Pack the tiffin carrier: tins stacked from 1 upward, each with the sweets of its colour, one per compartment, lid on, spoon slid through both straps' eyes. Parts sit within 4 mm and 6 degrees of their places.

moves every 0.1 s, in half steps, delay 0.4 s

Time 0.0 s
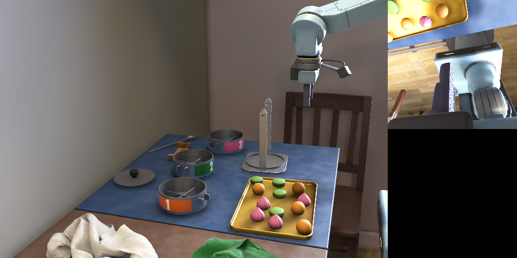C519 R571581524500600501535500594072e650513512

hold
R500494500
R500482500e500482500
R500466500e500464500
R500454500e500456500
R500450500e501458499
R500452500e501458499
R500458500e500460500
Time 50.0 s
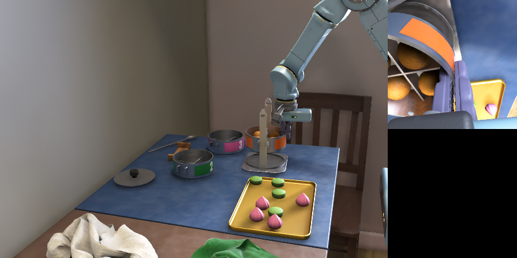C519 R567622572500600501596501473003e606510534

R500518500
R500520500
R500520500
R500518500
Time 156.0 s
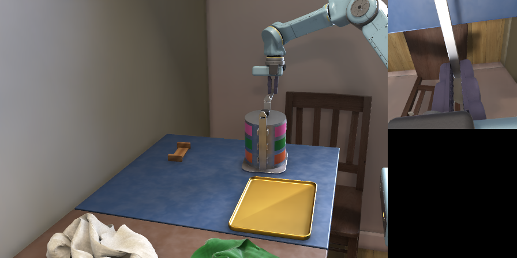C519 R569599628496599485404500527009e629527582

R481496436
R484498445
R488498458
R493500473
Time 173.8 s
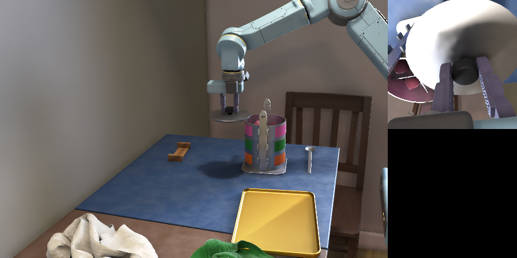C519 R525598562501600501403500525026e601521554

R464570422
R466570427e449546475
R466570432
R467570439
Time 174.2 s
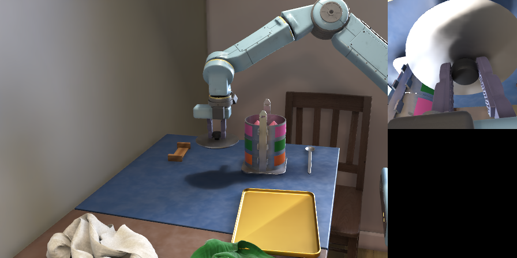C519 R514612546500600501403500525026e588529549

R476556456
R484540476
R494520492
R499506499
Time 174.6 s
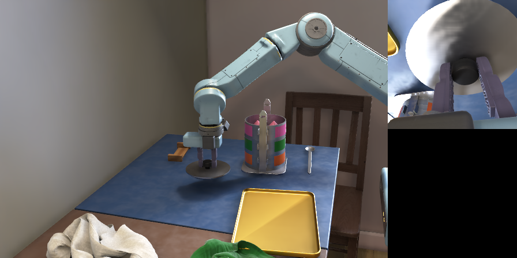C519 R506628530500600501403500525026e577539543

hold
hold
R500504500
R500512500
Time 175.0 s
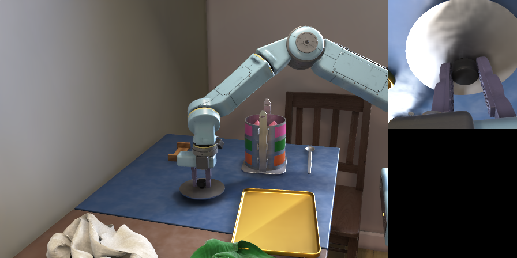C519 R502638524500600501403500525026e571546539

R499514499
R497512500
R499508501501500501500
R500506500501500501510
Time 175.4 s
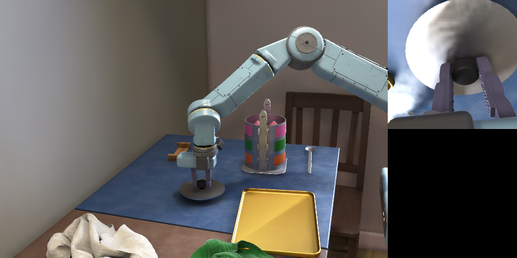C519 R502638524500600501403500525026e571546539

R501502499500500500509
R500500500
hold
hold
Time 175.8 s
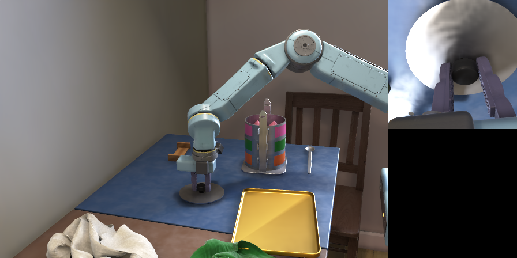C519 R502641524500600501403499525026e570548539

hold
R501492499
R501480499
R503466500
R507460496
R527470467500498500500
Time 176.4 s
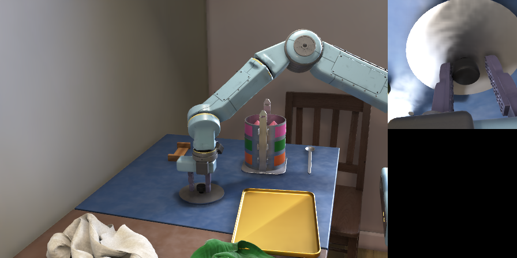C519 R502641524500600501403499525035e570548539

R546486439500498500479
R556500423500496500500
R559508420
R559512423500498500500
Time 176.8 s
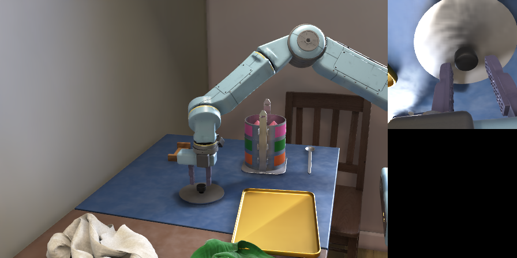C519 R503634523500600501403499525035e572544539

R555514428500498500500e507484473
R539516449499498499500e501494482
R522516469499498499500e498498484
R511510486e499500493
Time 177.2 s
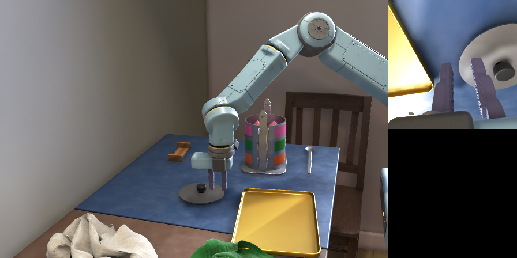C519 R514634508499600501403499522014e576536532

hold
hold
hold
R497516500
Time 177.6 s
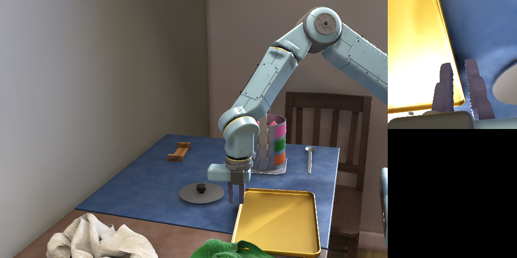C519 R523637496499600501402499521014e577533527

R497528500
R494526500
R493512501
R494506503
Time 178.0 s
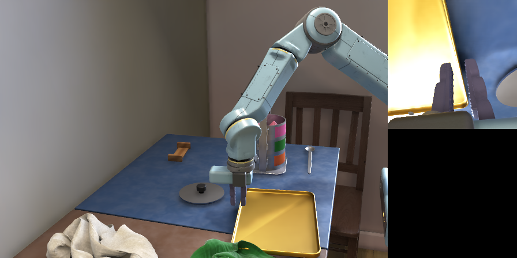C519 R523637496500600501402499521014e576533527

hold
hold
R500500500500500500486
hold
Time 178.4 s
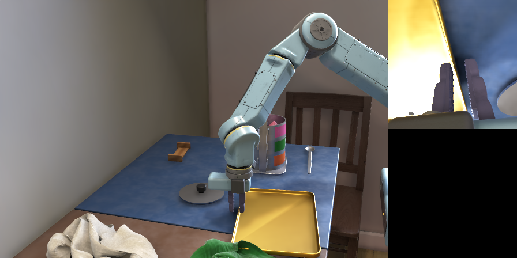C519 R522642496500600500402500521014e574537527

hold
hold
hold
hold
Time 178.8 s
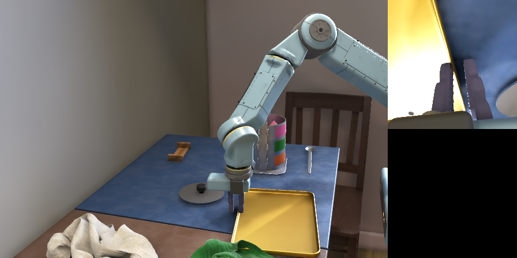C519 R522642496500600501402500521009e574537527

R501500507
R504500518500502500500
R507500530500504500500
R509500537500506500500
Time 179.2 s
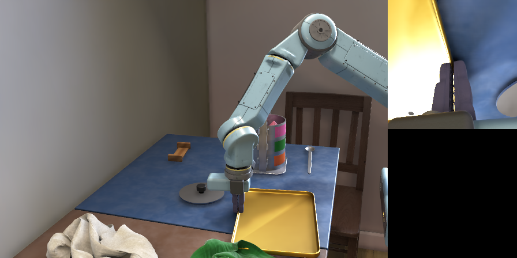C519 R522642496500600501402500521002e574537527

R510500541500506500500
R509500542500506500500
R510500541500504500500
R509500542500504500500
